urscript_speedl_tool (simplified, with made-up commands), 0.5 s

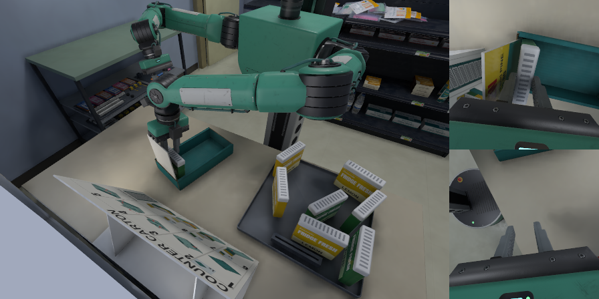R -244 458 800, 23 94 -26, -73 -1 -68, 34. L -174 502 486, -9 99 -10, 72 13 68, 28. Base. Camera 617, 0 71 70, 100 1 0

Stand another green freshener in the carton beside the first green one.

right: speedl(in_tool([0.000, 0.000, 0.000, 0.00, 0.00, 0.00]), a=5)
right: rq_move(176)
left: speedl(in_tool([-0.001, -0.001, -0.017, 0.00, 0.00, 0.00]), a=5)
left: rq_move(154)
set_base([0.000, 0.000, 0.000])
